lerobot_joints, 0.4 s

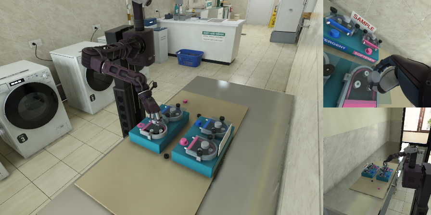R joints 52 104 -69 111 59 -46 59, 376 -504 147, 0 0 -100, 84 -54 0, 28, tips 13 19 104, 20 59 105, 6 59 105, -9 36 48, -18 34 44. Torso joints 741. Base. Camera 718 -1154 691, -36 76 -55, 92 40 -5
{"j1.pos": 51.5, "j2.pos": 103.8, "j3.pos": -69.3, "j4.pos": 110.8, "j5.pos": 59.5, "j6.pos": -46.4, "j7.pos": 58.5, "grip.pos": 34, "thumb_x.pos": 13.0, "thumb_y.pos": 18.9, "thumb_z.pos": 104.3, "index_x.pos": 19.6, "index_y.pos": 59.4, "index_z.pos": 105.3, "middle_x.pos": 5.5, "middle_y.pos": 58.8, "middle_z.pos": 105.2, "ring_x.pos": -8.9, "ring_y.pos": 35.6, "ring_z.pos": 48.5, "little_x.pos": -18.4, "little_y.pos": 34.4, "little_z.pos": 44.2, "t1.pos": 740.6, "forward.pos": 0.0, "left.pos": 0.0, "turn_left.pos": 0.0}

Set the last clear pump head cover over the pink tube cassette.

{"j1.pos": 51.0, "j2.pos": 103.2, "j3.pos": -70.4, "j4.pos": 110.5, "j5.pos": 57.8, "j6.pos": -45.4, "j7.pos": 59.8, "grip.pos": 16, "thumb_x.pos": 13.7, "thumb_y.pos": 25.5, "thumb_z.pos": 103.1, "index_x.pos": 19.2, "index_y.pos": 56.9, "index_z.pos": 104.1, "middle_x.pos": 5.5, "middle_y.pos": 55.1, "middle_z.pos": 104.2, "ring_x.pos": -9.0, "ring_y.pos": 35.7, "ring_z.pos": 48.3, "little_x.pos": -18.1, "little_y.pos": 34.4, "little_z.pos": 44.1, "t1.pos": 740.6, "forward.pos": 0.0, "left.pos": 0.0, "turn_left.pos": 0.0}
